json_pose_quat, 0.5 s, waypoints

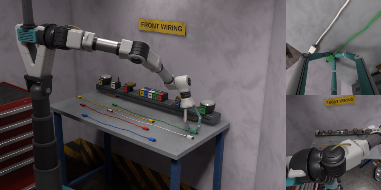R 436 -756 10, -5 -26 -96, 100 -1 -5, 14, tips 0 -17 198, 8 6 196, -10 9 198. Base. Camera -1344 -1517 885, 81 50 -32, 52 -85 0
{"arm": {"position": [0.436, -0.756, 0.010], "rotation": [0.074, 0.703, 0.699, -0.112], "gripper": 0.014, "thumb": [0.000, -0.017, 0.198], "index": [0.008, 0.006, 0.196], "middle": [-0.010, 0.009, 0.198]}, "base": [0.000, 0.000, 0.000]}

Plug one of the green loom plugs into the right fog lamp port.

{"arm": {"position": [0.434, -0.757, 0.012], "rotation": [0.074, 0.699, 0.702, -0.113], "gripper": 0.000, "thumb": [0.000, -0.001, 0.193], "index": [-0.004, -0.003, 0.191], "middle": [0.005, -0.004, 0.190]}}
